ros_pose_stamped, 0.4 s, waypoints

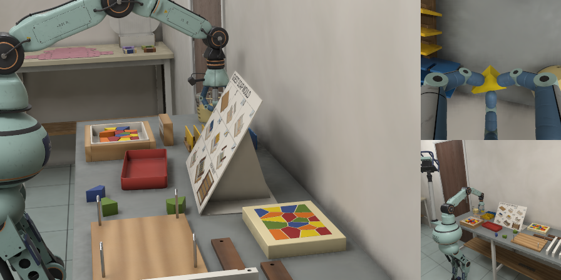R 654 57 67, -1 0 -100, 31 95 -1, 23, tips 0 -19 133, 16 9 132, -17 10 133. Base. Camera 124 -2162 586, 21 94 -26, 97 -23 -3
pose: {position: {x: 0.6537, y: 0.0568, z: 0.0673}, orientation: {x: -0.157, y: -0.988, z: 0.003, w: 0.003}}
gripper: {position: 0.0226}
thumb: {thumb_x: 0.0000, thumb_y: -0.0192, thumb_z: 0.1328}
index: {index_x: 0.0160, index_y: 0.0092, index_z: 0.1321}
middle: {middle_x: -0.0174, middle_y: 0.0104, middle_z: 0.1331}
base: {forward: 0.0000, left: 0.0000, turn_left: 0.000}

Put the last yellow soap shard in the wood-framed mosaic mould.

pose: {position: {x: 0.6384, y: 0.0606, z: 0.1049}, orientation: {x: -0.259, y: -0.966, z: -0.002, w: 0.003}}
gripper: {position: 0.0076}
thumb: {thumb_x: 0.0000, thumb_y: -0.0156, thumb_z: 0.1304}
index: {index_x: 0.0116, index_y: 0.0070, index_z: 0.1293}
middle: {middle_x: -0.0117, middle_y: 0.0067, middle_z: 0.1292}
base: {forward: 0.0000, left: 0.0001, turn_left: 0.000}
